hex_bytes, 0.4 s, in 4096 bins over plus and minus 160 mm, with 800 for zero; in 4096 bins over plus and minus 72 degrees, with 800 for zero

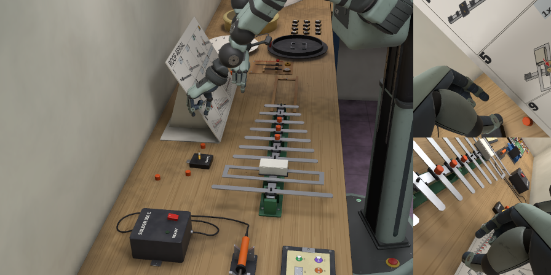R 84 716 1519, 0 100 0, -18 0 -98, 14, tips 12 21 104, 13 58 105, 6 37 62, -8 34 55. L -54 718 1361, 0 100 0, 100 0 8, 14, tips 13 -21 104, 13 -58 105, 5 -37 62, -8 -34 56. Base. Camera 1638, -2 51 86, 100 5 0

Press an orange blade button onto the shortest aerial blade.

81A63D830800802824D4E8008008008008008008008008008008008007C18178FF800800800D4C800800800800800800800800800800800800800800800
